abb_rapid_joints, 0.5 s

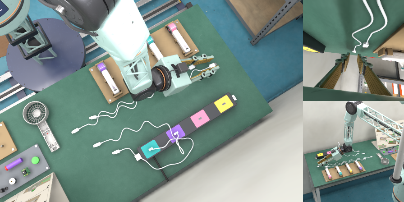R joints -27 73 103 122 60 4, 698 624 42, 10 88 -47, -99 11 0, 34. Torso joints 290. Base. Camera 870 241 1024, -17 11 -98, 52 86 1
MoveAbsJ [-27.3,72.9,102.8,121.5,59.5,3.9], vmax, fine, tool0;
g_MoveTo 34.0;
Set_torso [290.2];
Set_base [0.0,0.0,0.0];

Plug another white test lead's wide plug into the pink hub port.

MoveAbsJ [-27.2,74.4,101.8,121.7,59.8,3.5], vmax, fine, tool0;
g_MoveTo 25.0;
Set_base [-0.1,0.0,0.0];
